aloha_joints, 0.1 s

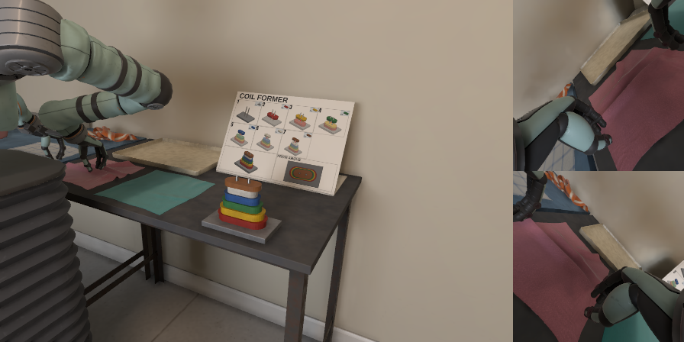R joints 77 17 -95 110 67 -113 153, 362 49 53, 1 0 -100, 100 0 1, 16, tips 13 25 104, 18 54 105, 3 53 105. L joints 16 61 -42 135 40 -89 94, 360 234 53, 0 0 -100, -100 0 0, 13, tips 13 -27 104, 18 -52 105, 4 -53 105. Torso joints 266. Base. Camera -289 -825 407, 85 41 -34, 45 -89 3
[0.271, 1.069, -0.738, 2.364, 0.703, -1.548, 1.634, 0.16, 0.013, -0.027, 0.104, 0.018, -0.052, 0.105, 0.004, -0.053, 0.105, 1.340, 0.298, -1.651, 1.917, 1.172, -1.968, 2.675, 0.20, 0.013, 0.025, 0.104, 0.018, 0.054, 0.105, 0.003, 0.053, 0.105, 0.266, 0.000, 0.000, 0.000]

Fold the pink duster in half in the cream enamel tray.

[0.378, 1.034, -0.721, 2.256, 0.793, -1.533, 1.572, 0.30, 0.013, -0.022, 0.104, 0.018, -0.057, 0.105, 0.004, -0.057, 0.105, 1.361, 0.331, -1.603, 1.819, 1.138, -1.837, 2.506, 0.32, 0.013, 0.021, 0.104, 0.018, 0.058, 0.105, 0.003, 0.058, 0.105, 0.266, 0.000, 0.000, 0.000]
